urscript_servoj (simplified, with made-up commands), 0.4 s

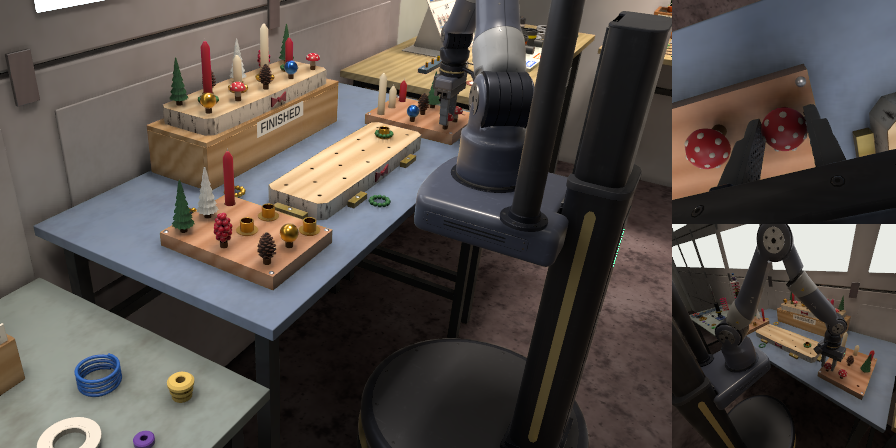R joints 56 41 97 0 43 -55, 294 -348 62, -1 0 -100, 1 100 0, 37. Torso joints 522. Base. Camera -281 1282 680, 42 -76 -49, -86 -50 4
servoj([0.9762, 0.7093, 1.6886, -0.0049, 0.7489, -0.9612])
rq_move(169)
set_torso([0.522])
set_base([0.000, 0.000, 0.0000])

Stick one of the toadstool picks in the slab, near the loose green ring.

servoj([0.9418, 0.5952, 1.7235, -0.0042, 0.8276, -0.9277])
rq_move(178)
set_base([0.000, 0.000, 0.0001])
